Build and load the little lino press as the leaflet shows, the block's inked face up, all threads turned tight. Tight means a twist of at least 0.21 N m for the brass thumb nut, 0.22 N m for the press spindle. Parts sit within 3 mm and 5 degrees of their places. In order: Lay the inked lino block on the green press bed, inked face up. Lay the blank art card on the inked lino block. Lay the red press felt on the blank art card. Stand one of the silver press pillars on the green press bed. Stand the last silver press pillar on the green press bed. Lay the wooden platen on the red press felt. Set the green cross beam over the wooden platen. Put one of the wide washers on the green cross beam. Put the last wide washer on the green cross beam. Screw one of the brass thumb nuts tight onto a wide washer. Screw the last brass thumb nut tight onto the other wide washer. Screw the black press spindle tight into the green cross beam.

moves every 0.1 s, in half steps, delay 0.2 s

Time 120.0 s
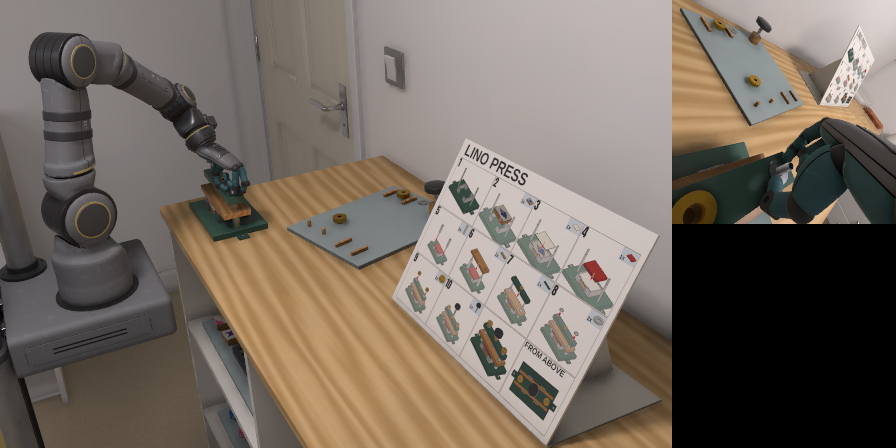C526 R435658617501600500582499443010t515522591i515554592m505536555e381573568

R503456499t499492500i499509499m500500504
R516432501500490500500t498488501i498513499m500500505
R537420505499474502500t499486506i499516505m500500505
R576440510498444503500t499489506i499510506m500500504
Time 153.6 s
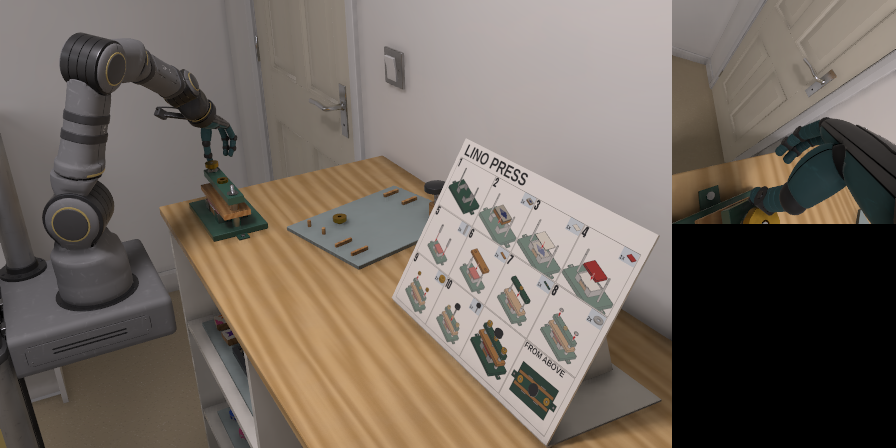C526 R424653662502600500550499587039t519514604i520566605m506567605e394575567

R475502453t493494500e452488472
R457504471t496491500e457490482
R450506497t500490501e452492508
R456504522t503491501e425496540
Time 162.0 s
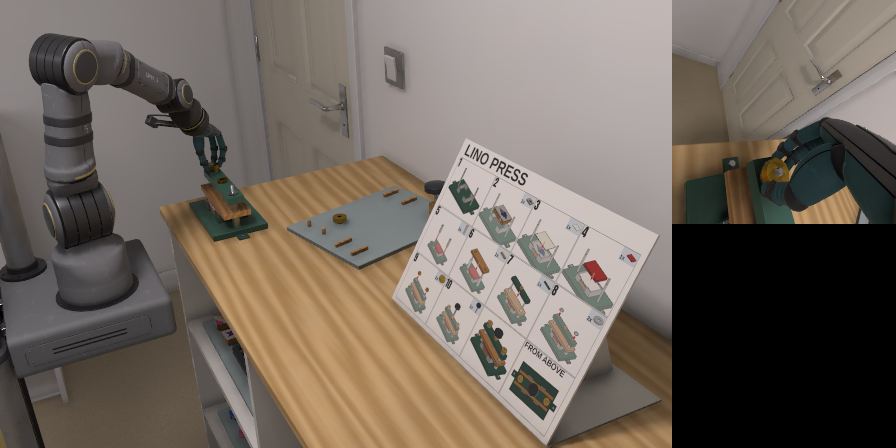C526 R419654652500600499554501584021t513522604i520555605m504555605e383573562

R502500497501580498500
R502500497501580498500
R500500496501580498500
R500500496500578500500e443512561
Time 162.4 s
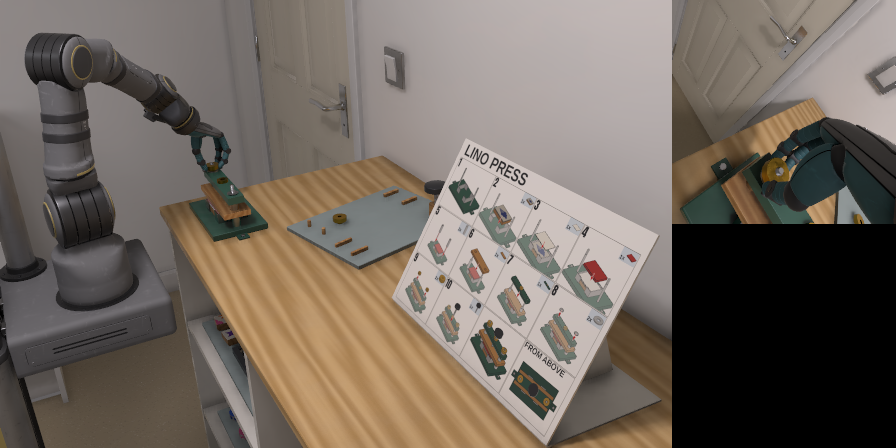C526 R419654652500600500586500550021t512522604i521555605m504555605e380573567

R500500496500574500500
R499498497500566500500
R499498497500562500500
R500500496500556500500
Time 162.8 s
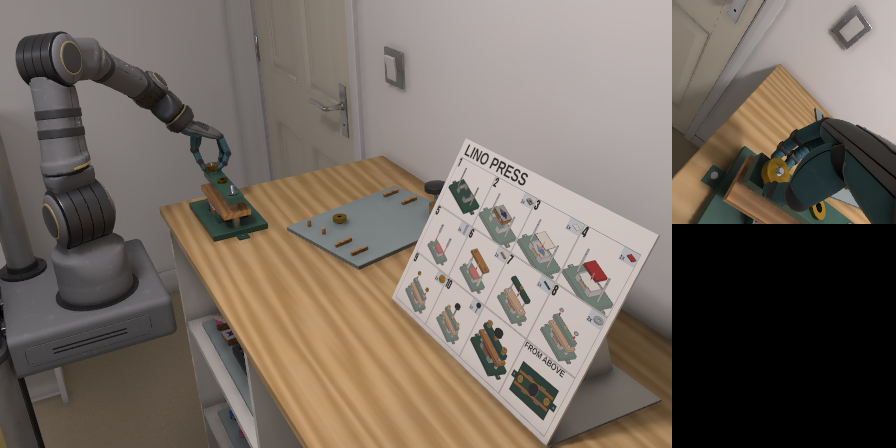C526 R419654652500600500598500518020t510522604i521555605m504556605e371575576

R500500496500542500500
hold
Rt509529488m500484493
hold
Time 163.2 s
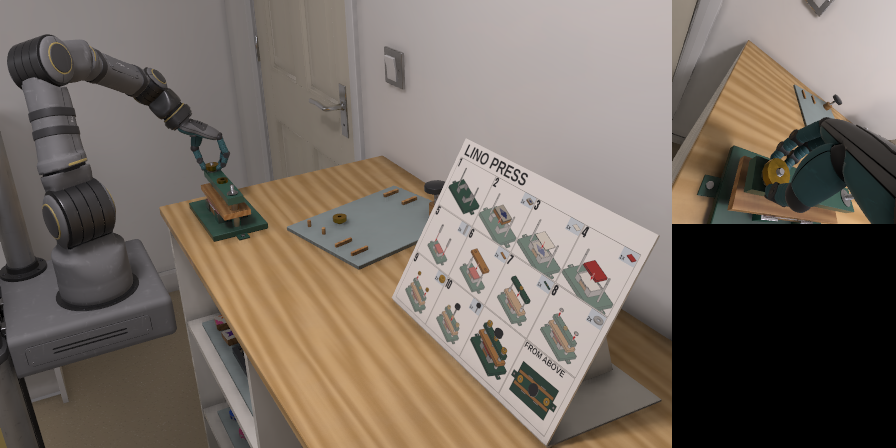C526 R419654652501600500600499494020t508523604i521555605m504556606e365577583

Rt511529488
hold
R500500496501504503500
R500500496501520503500
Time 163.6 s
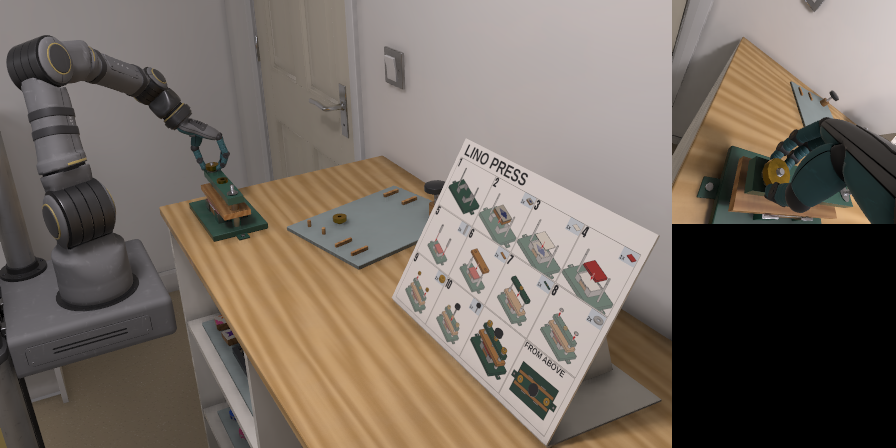C526 R419654652501600500600499492020t509522604i521555605m504556606e365578583

R500500496501536503500
R498500496499534502500
Rt511529488i496482493
hold
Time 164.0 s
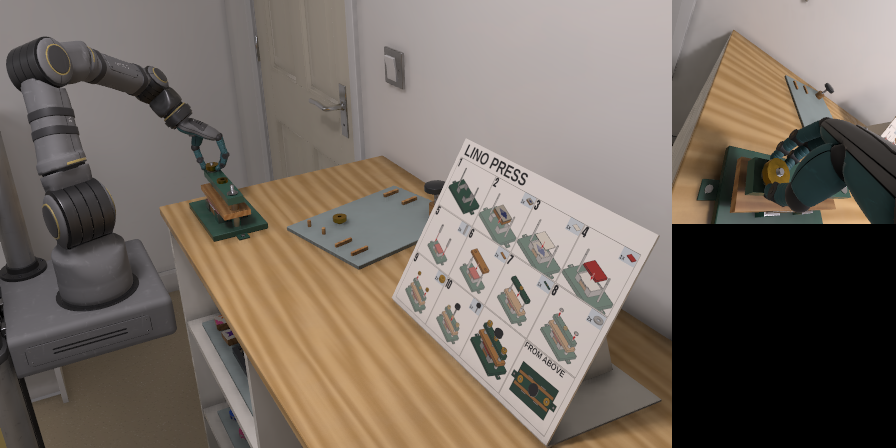C526 R419654652500600500598500480020t509522604i521555605m504556606e363580587

hold
hold
Rt509522493i497486496m501488495
Rt503508499i499495499m500496499
Rt500499500i500501500m499500500
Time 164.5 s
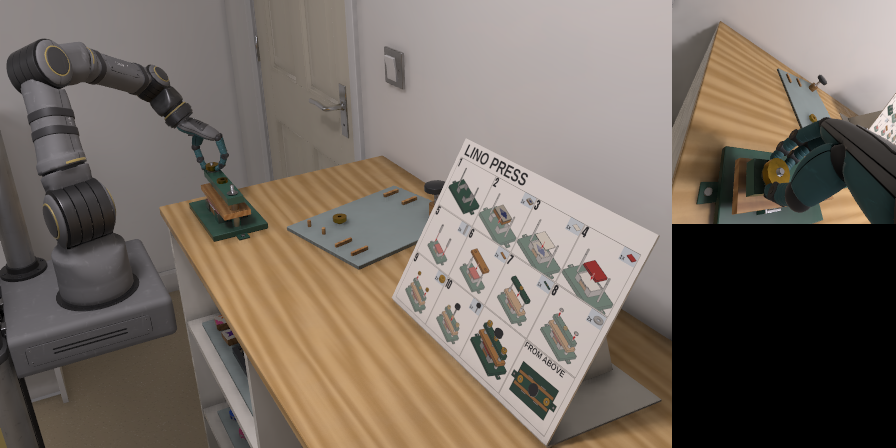C526 R419654652500600500597500476021t509522604i522555606m505557606e363580588

R499500497t500499500i499501500m499501500
Rt500498500i499502500m500501500
Rt501498500i499501500m500502500
Rt501495499i499505499m500505499
Rt502491500i499510499m501510499
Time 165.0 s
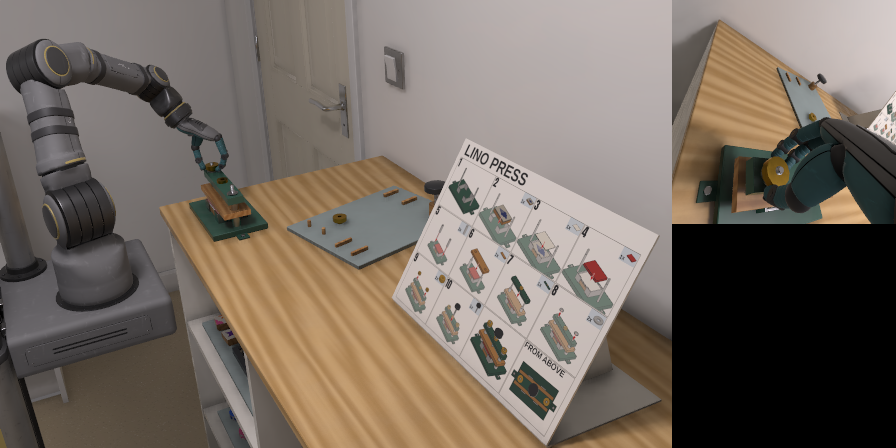C526 R418654652500600500597500475026t509520604i522559606m504559606e362580588

Rt503493500i499509499m501507499
Ri499504500m501503500
hold
hold
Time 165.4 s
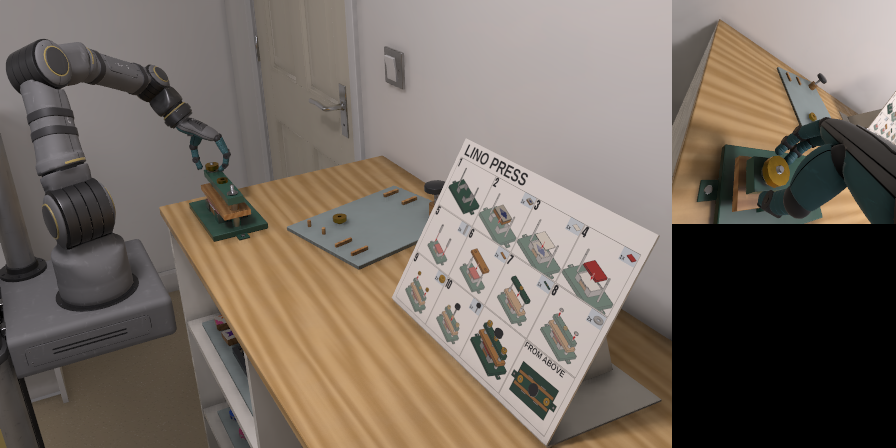C526 R418654652500600500597500475042t512512604i520568605m505567605e362580588

R502486497e510494492
R502470497e513490487
R504448498e516486479
R503436499e514486478
R503436499e513490480
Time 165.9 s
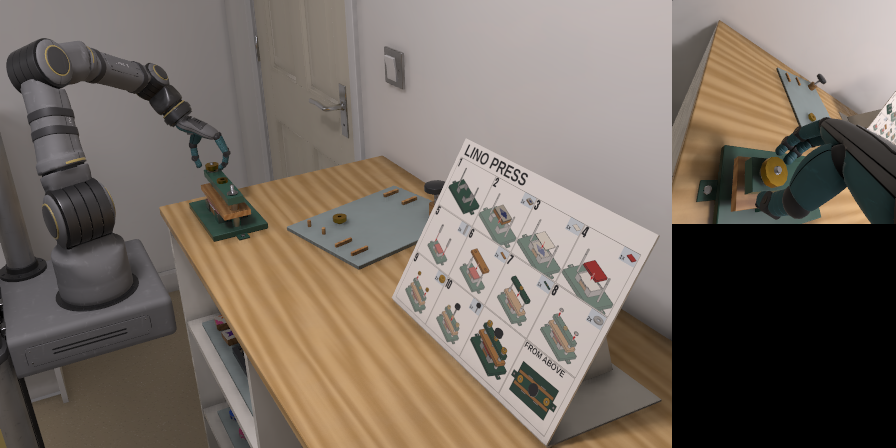C526 R418652651500600500597500475042t512512604i520567605m505567605e364579586

R502448497
R502466497
R501482498
hold
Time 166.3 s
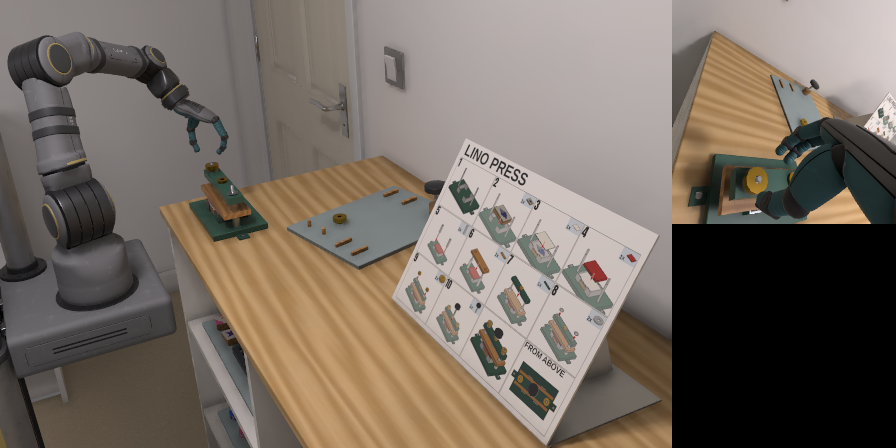C526 R418643651500600500597500475042t512512604i520567605m505567605e366578583

hold
hold
B500499500
B500490500
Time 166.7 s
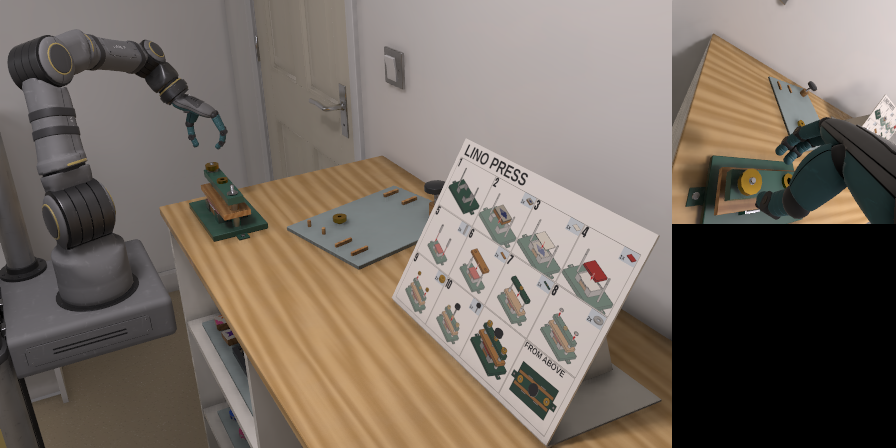C526 R418641651500600500597500475042t512512604i520567605m505567605e366578583

B500475500
B501461500
B501456499
B501461499
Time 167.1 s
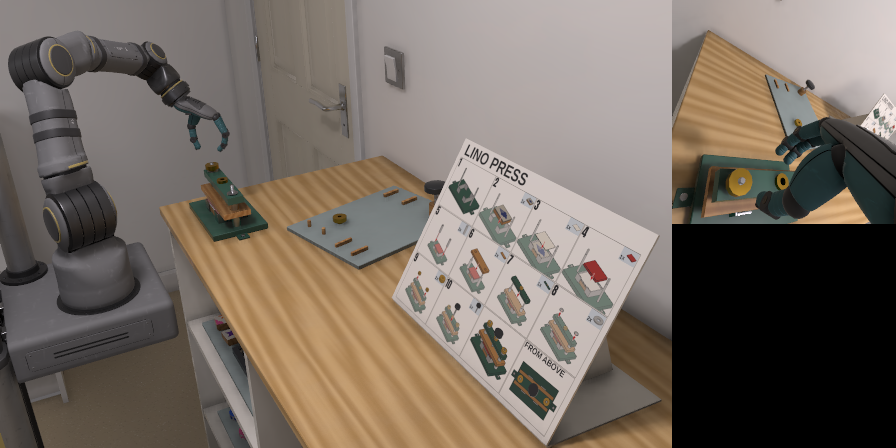C526 R422641643500600500597500475042t512512604i520567605m505567605e370577574

B500474500
hold
hold
hold
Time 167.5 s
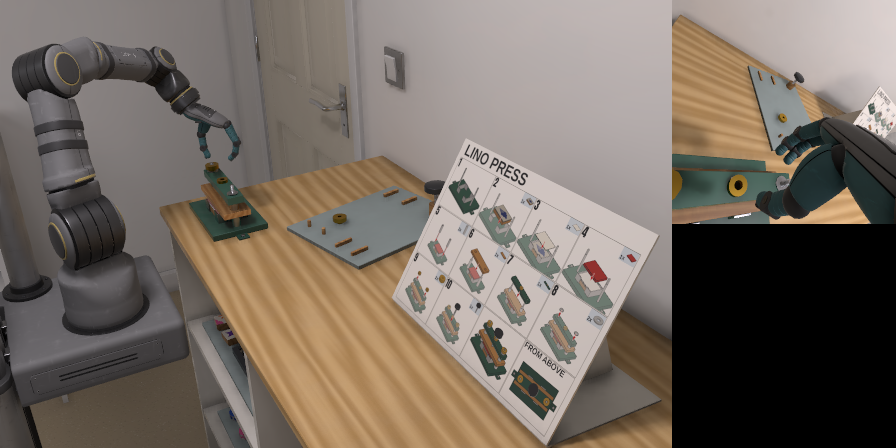C526 R428641631500600500597500475042t512512604i520567605m505567605e375578564

hold
hold
hold
hold
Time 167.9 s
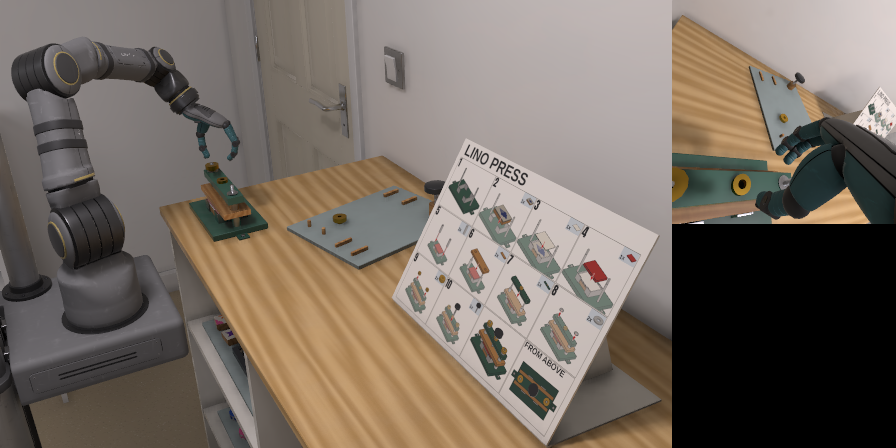C526 R427641633500600500597500475042t512512604i520567605m505567605e375578564

R520506494500496500500
R541512488500492500500
R576524477500486500500
R606534470500480500500
R631544464500476500500
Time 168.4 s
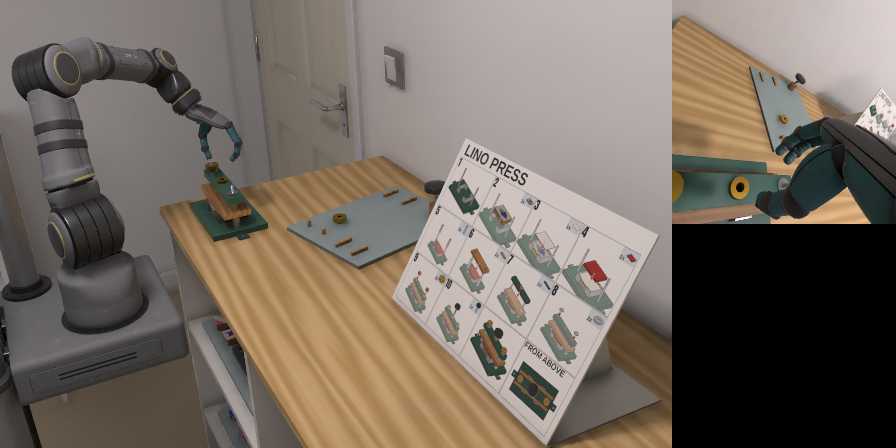C526 R431642632500600500597500478042t512512604i520567605m505567605e376577564

R645548461500474500500e538504519
R653550456501472498500e547508527
R655552456501472498500e555512532
R656552454503472499500
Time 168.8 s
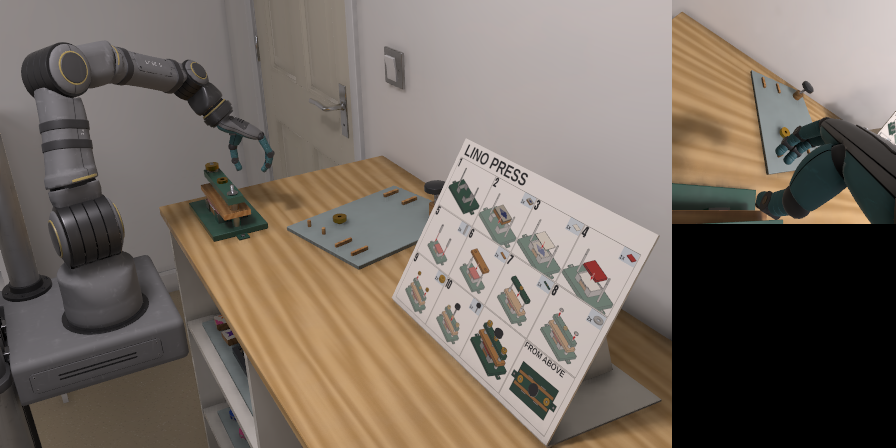C526 R450649627499600499600501490042t512512604i520567605m505567605e381578567

R655554456503472499500e571526545
R650552457503472499500e577532546
R636552460501474498500e579536543
R599552470501482498500e562534537
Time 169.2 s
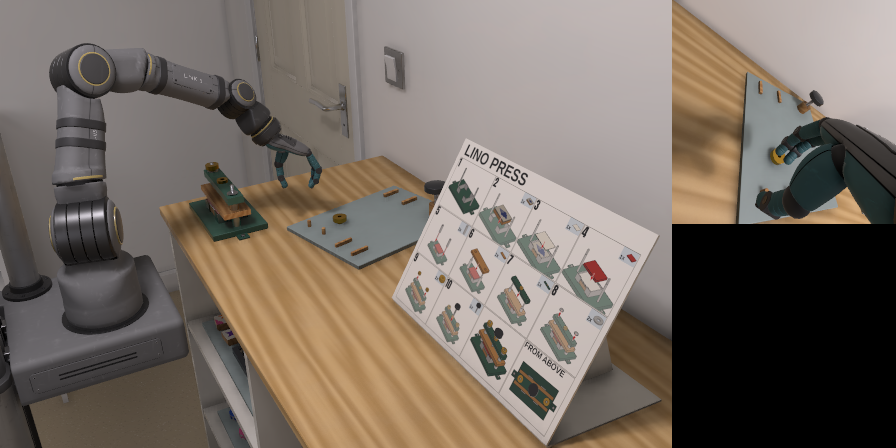C526 R474658620499600500600501506042t512512604i520567605m505567605e392581574

R561548482e540530530
R529538492501494498500e518522523
R512522496
hold
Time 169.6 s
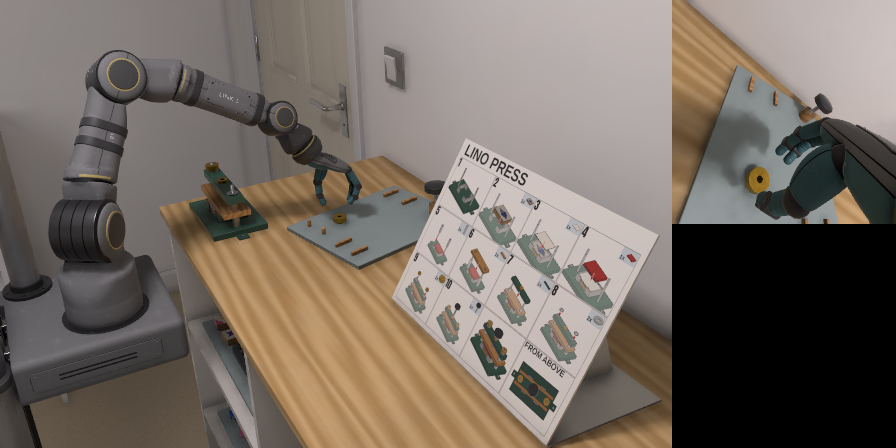C526 R489666616499600500599501515042t512512604i520567605m505567605e400586579

hold
R501502498
hold
hold
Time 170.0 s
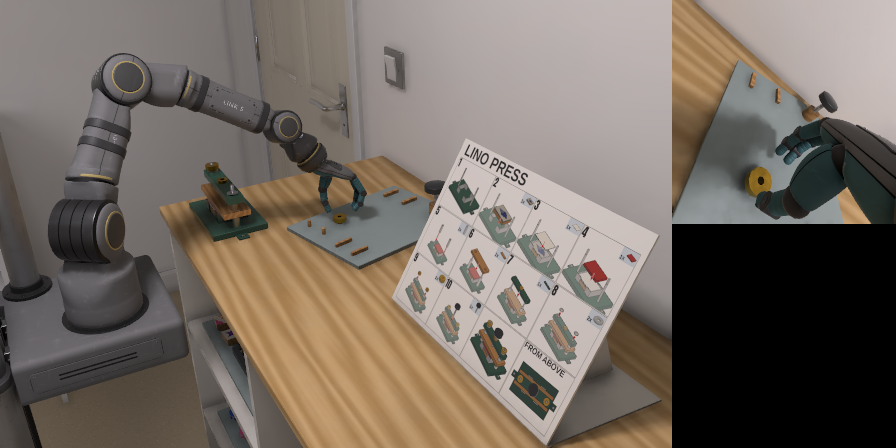C526 R490668615500600500599500516042t512512604i520567605m505567605e400587580

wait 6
R496514500
R492526502
R492532502
R494530501
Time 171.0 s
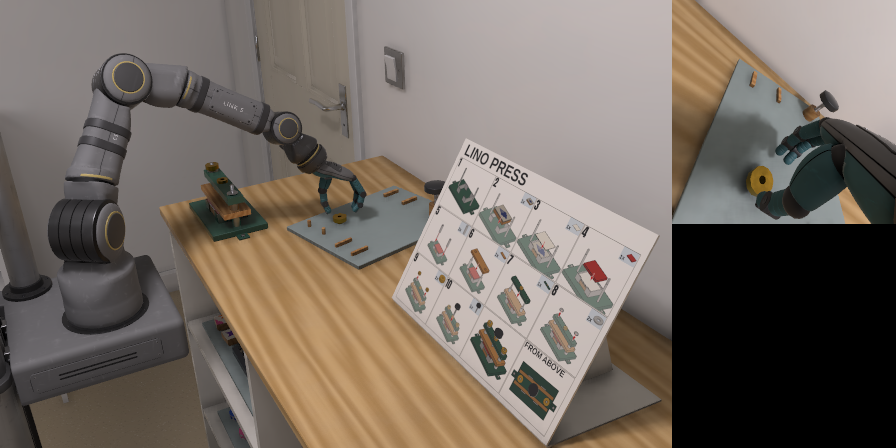C526 R489670615500600500599500516042t512512604i520567605m505567605e400587580

R498520499
hold
hold
hold
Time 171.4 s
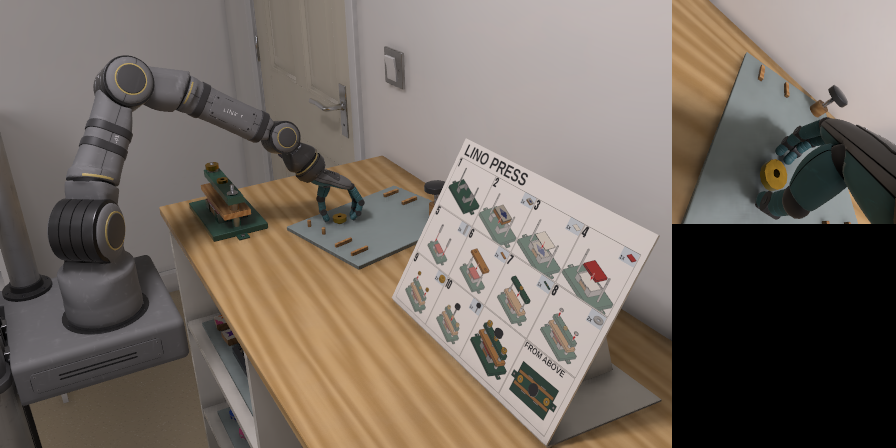C526 R489674616500600500599500516042t512512604i520567605m505567605e400589581

hold
Rt501505501i500495500m500495500
hold
Rt500505500i500495500m501495500
Rt500505500i500495500m501495500
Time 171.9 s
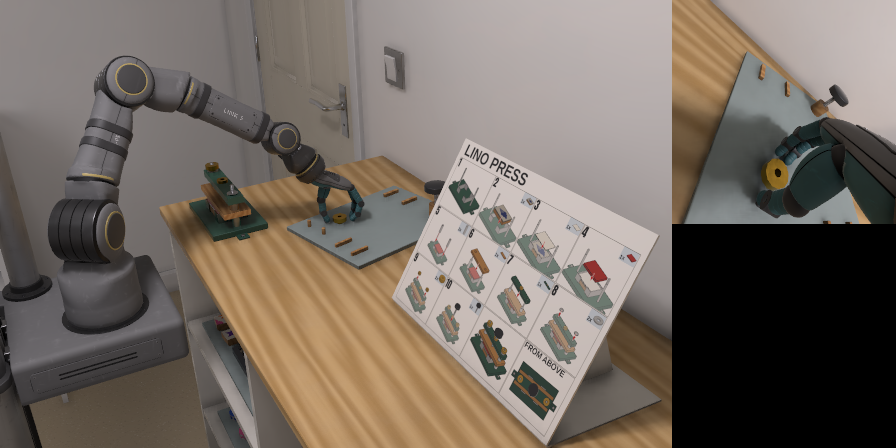C526 R489674616500600500599500516036t513515605i520563605m505563605e400589582

Rt500505500i500495500m500495500
Rt500504500i500495500m500495500
Rt500502500i500495500m500495500
Rt500499500i500497500m500500499
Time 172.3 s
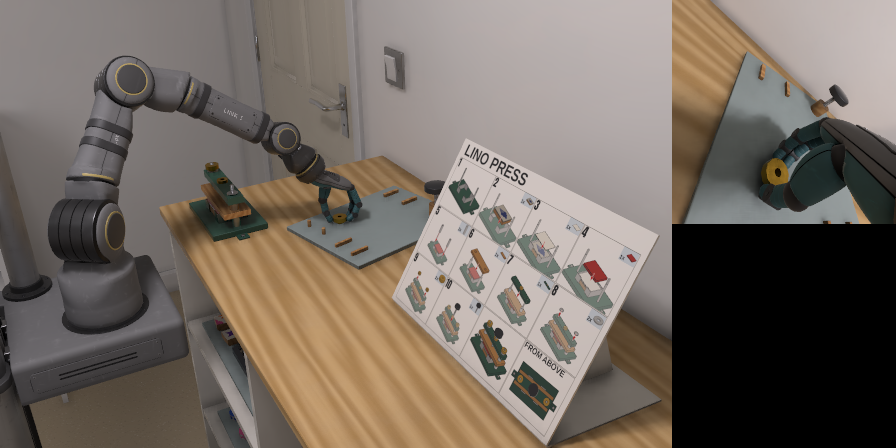C526 R489674616500600500599500516026t513519605i520558605m505558606e400589582

Rt500505499i500499500m500498499
Rt501511498i499498499m500497499
Rt501514497i499496499m500495499
Rt501512497
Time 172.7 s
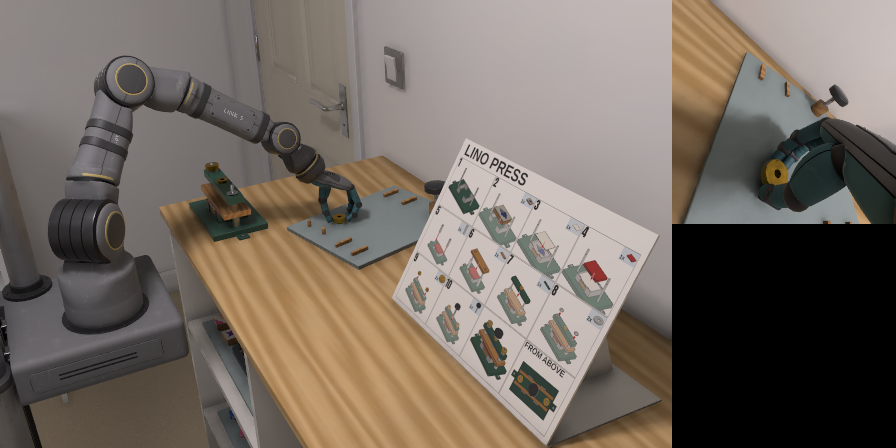C526 R489674616500600500599500516024t513520605i520557606m506557605e400589582

R501490498i499494499m499493498
R501472498
R498446499
R494420499500496500500
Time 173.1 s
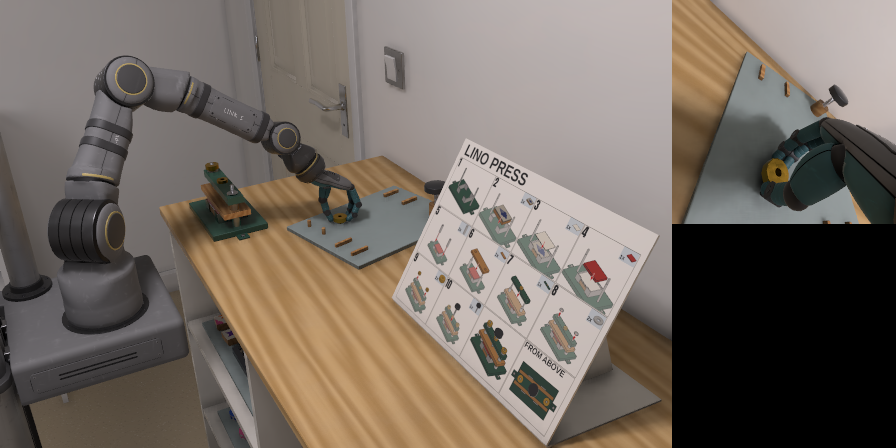C526 R489673616500600500599500516023t513521604i520557606m505557606e400588581

R481404500500488500500
R462398500500476500500
R433408501500460500500
R399424503500440500500
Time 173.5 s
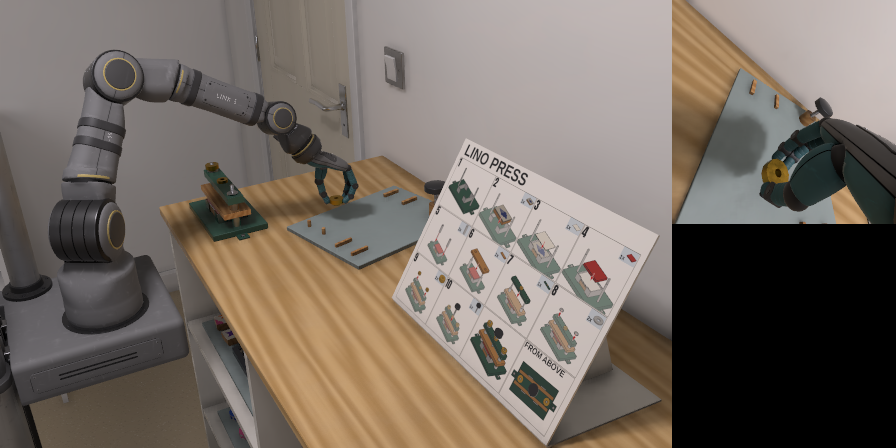C526 R486659616500600500598500521023t513521604i520556606m505557606e396583575

R371442502500424500500
R354458503499414502500
R344470504499408502500
R341474504499406502500
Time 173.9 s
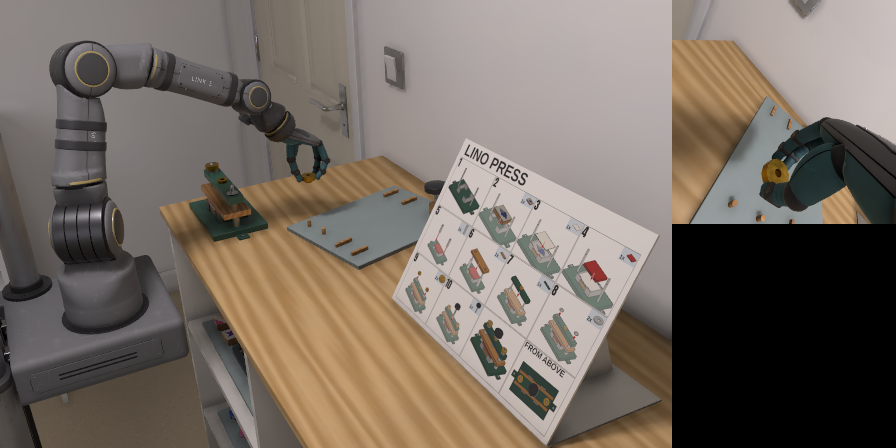C526 R468648617501600500584499554023t513521604i520556606m505557606e391574553

R346478505500410500500
R359482503500416500500
R389494504500434500500
R428512502499456502500e522512462
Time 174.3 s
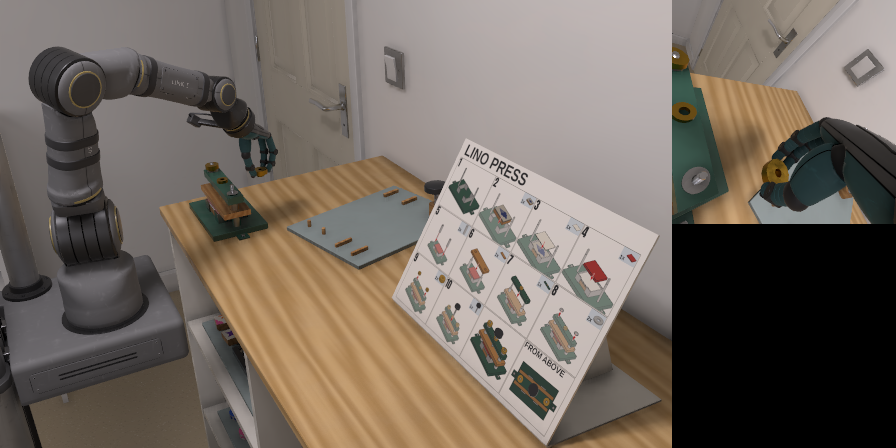C526 R444645618501600500549499587023t513521604i520556606m505557606e396574529

R462522500e511504490
R484522499e504500500
R494514501501496503500e503500502
R500506500
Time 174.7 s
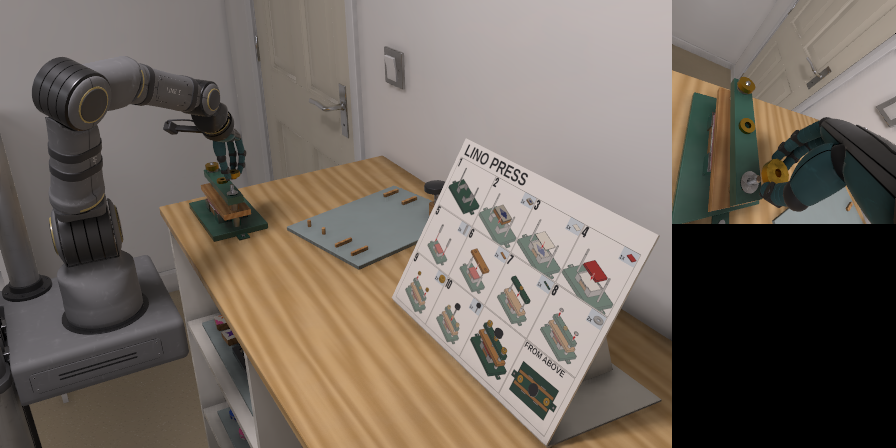C526 R435647618501600500531500595023t513521604i520556606m505557606e399576524

Rt499511498i500494498
hold
hold
R498500499502500497500
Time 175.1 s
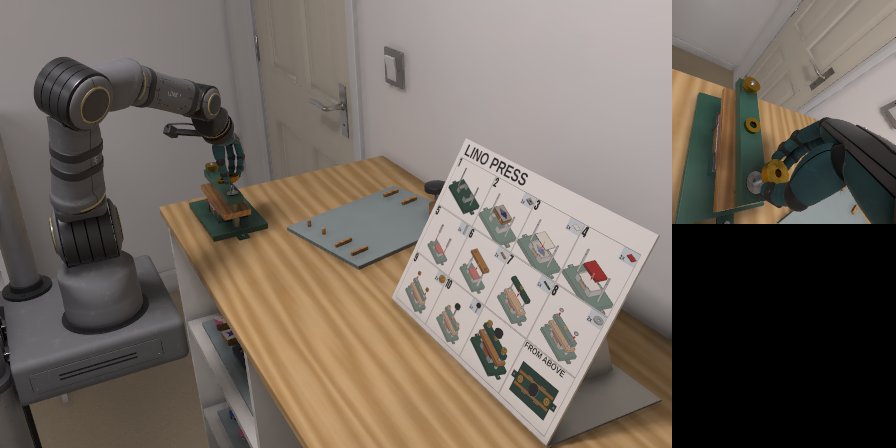C526 R435648618500600500531500595023t512520605i520555605m505557605e399576525

R495502497503500495500t502512497i499496499
R495504497
R498504496502500497500
R501506498
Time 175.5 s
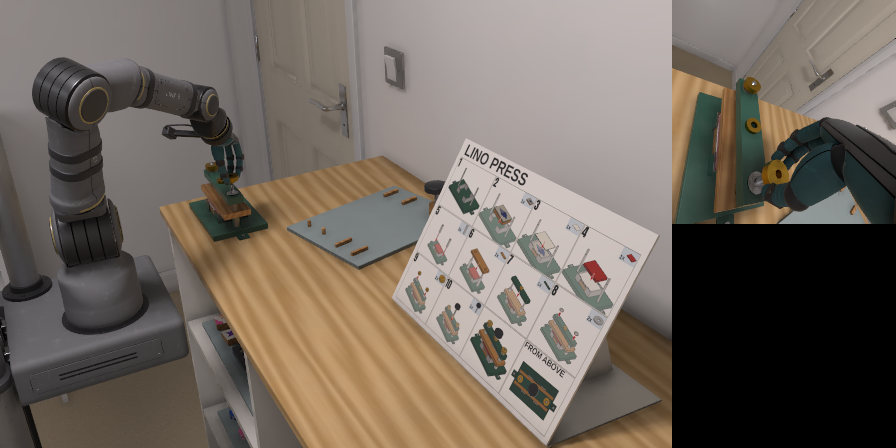C526 R434648618502600501530498595023t512520605i520556605m505557605e398576524

R503506499
R503506499
R503506499
R501506498
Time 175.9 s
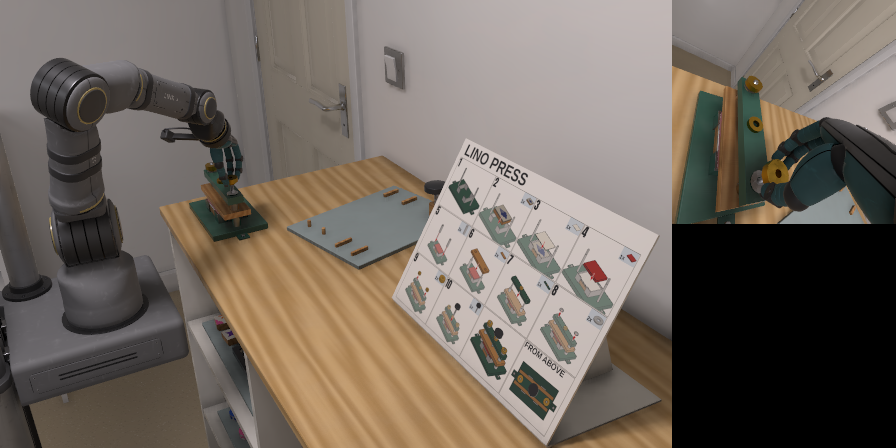C526 R434649618502600502530498595023t512520605i520556605m505557605e398576524

R501506498
hold
hold
hold
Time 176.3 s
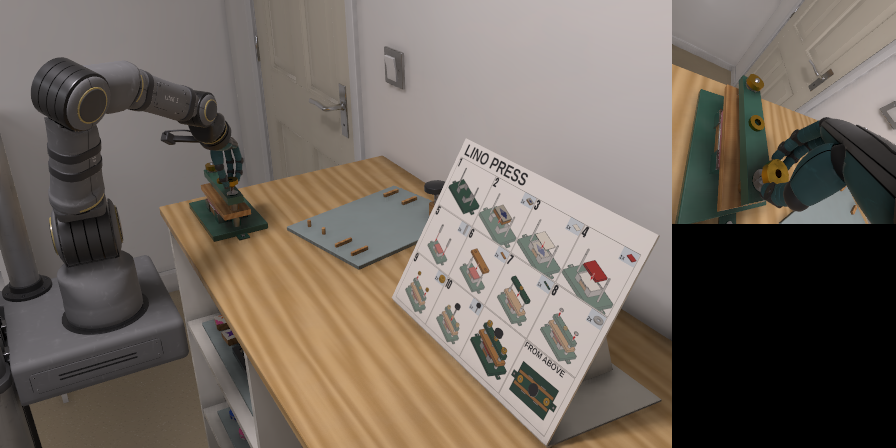C526 R434650618502600502531498595023t512520604i520556605m505557605e398576524

R502500501
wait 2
R500504500498500499500
R500508500
R500510500
R500510500
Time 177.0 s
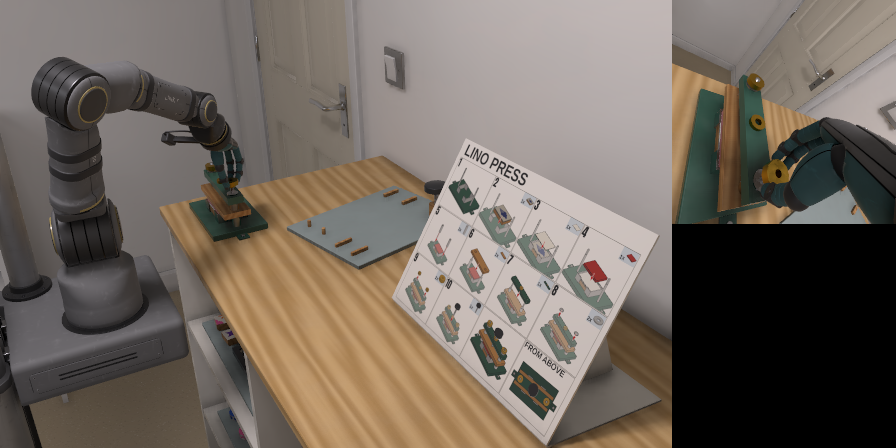C526 R434651618503600501531498595023t512520604i520556605m505557605e398575525

R501508498
R501508498
hold
hold
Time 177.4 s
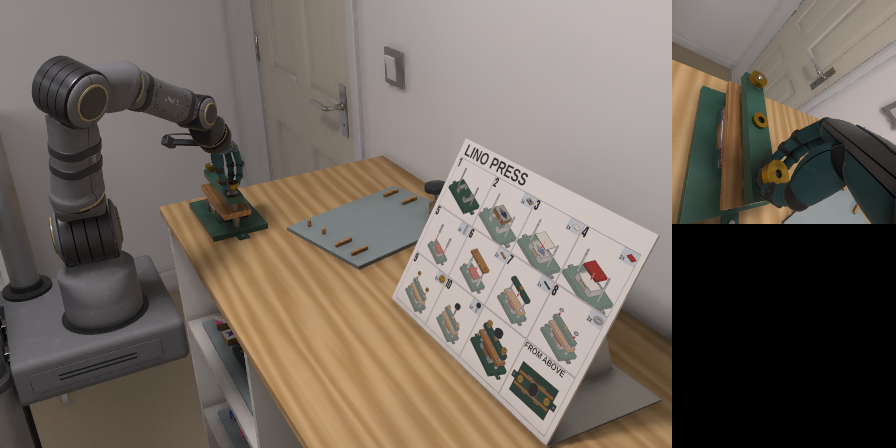C526 R434652618503600501531498595023t512520604i520556605m505557605e398575526

R500500500
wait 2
Rt501506499i500497499m500497499
R501500503t501500500i500500501m500499500
R502500504t500499500i500501500m500501500
R502500504t500499500i500502500m500502500
R502500504t500499500i500503500m500503500
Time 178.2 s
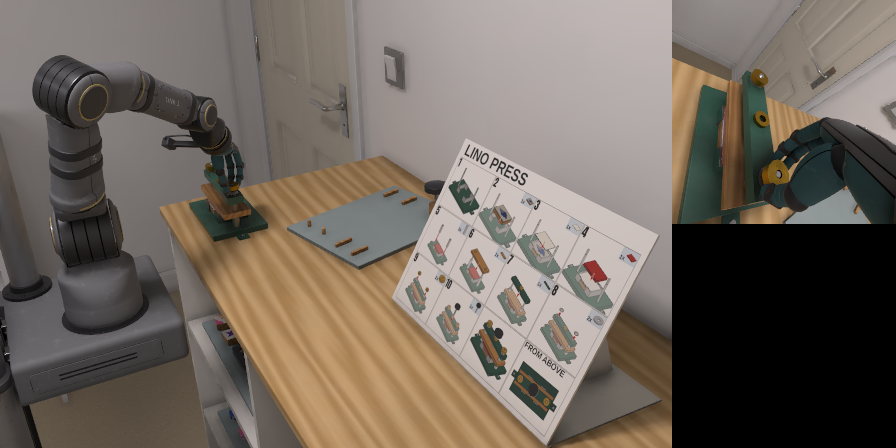C526 R434653618503600501530498595026t512519605i520556606m505557606e398575526

R502500508t500498500i500504500m500503500
R493502522t501493500i500509500m500508500
R485502538t501493500
R490502550
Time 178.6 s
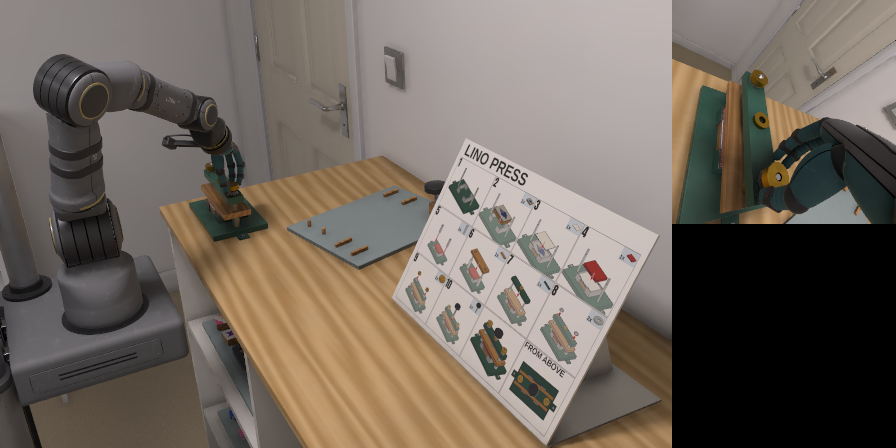C526 R434653619503600501531498595035t511514605i520561606m505562606e398575528

R504502554t502498499
R524500544t501501499
R544500528t499503500e493496552
R551498501501500498500t497504500e501500524
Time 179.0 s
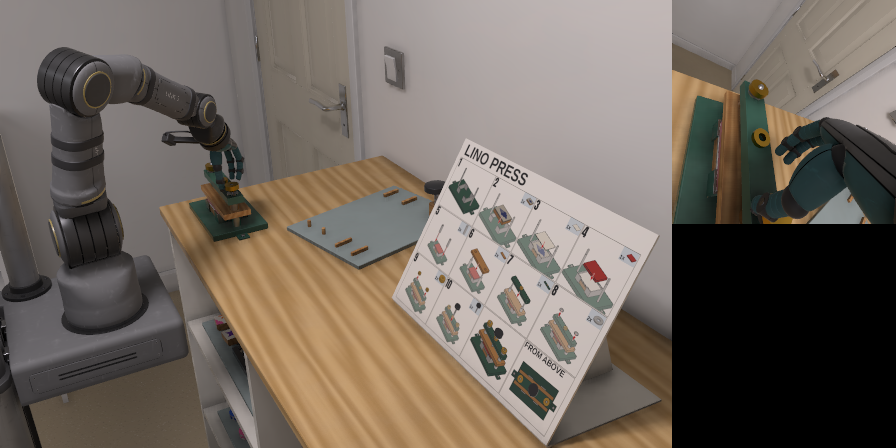C526 R433653627503600500531499595047t515507604i520567606m505567606e397573537

R552498478t494506500
R535500456t492503500
R512502444t490498500
R481502448t490492500
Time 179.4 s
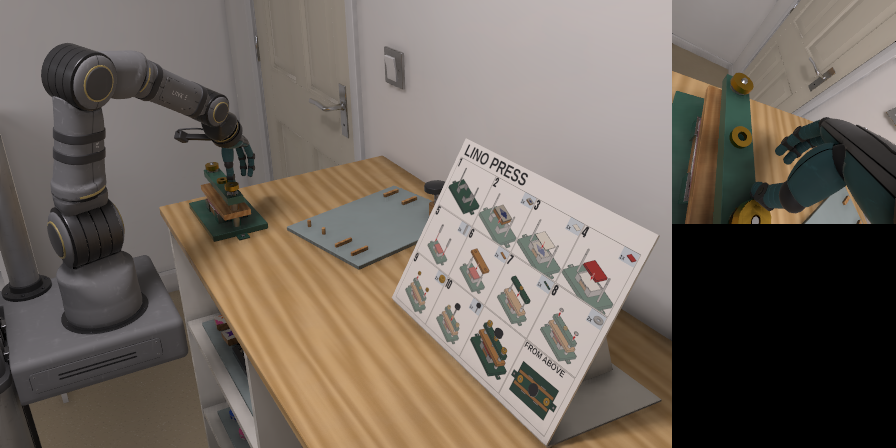C526 R440653627503600501531498595034t518520604i520567606m505567606e398574538

R460502463t494487501
R449502491t499486501
R452502517t504490501
R470502540t507495501
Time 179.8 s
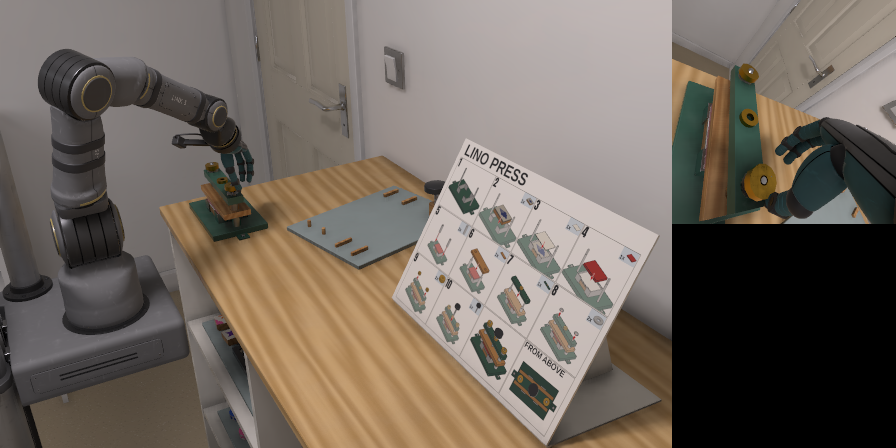C526 R436653621503600501531498595043t504511603i520567606m505567606e397574531

R494502551t509501501
R522500544t508505501
R543498529500500500500t504509501e490496557
R553498502t500511500e497498531
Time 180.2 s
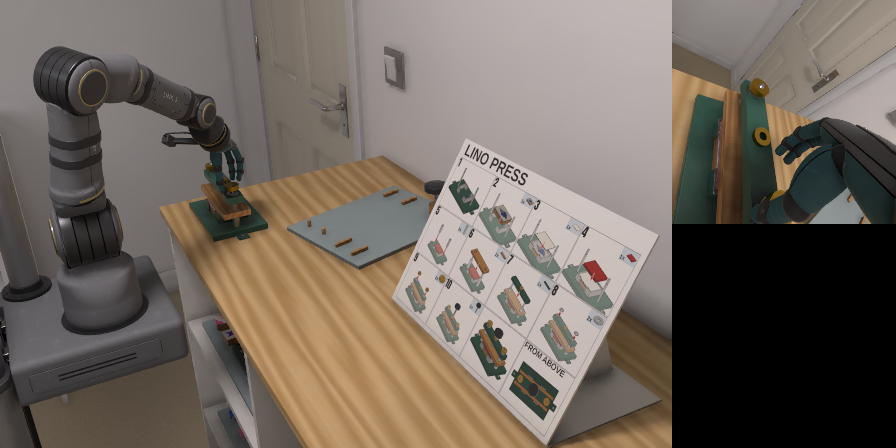C526 R433654627503600500531499595053t515501604i520567606m505567606e396573538

R552498478t496511500e506500501
R535500456t494507500
R513502442t492500500
R482504446t490493501
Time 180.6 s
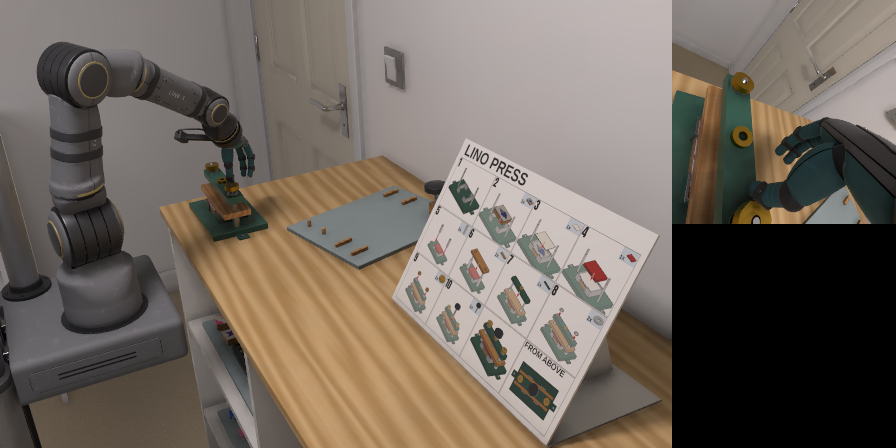C526 R440653627503600501531498595033t521521604i520567606m505567606e396573540

R461502461t490485502
R446504488t495479503
R447504514t501478502
R467504538t506486501
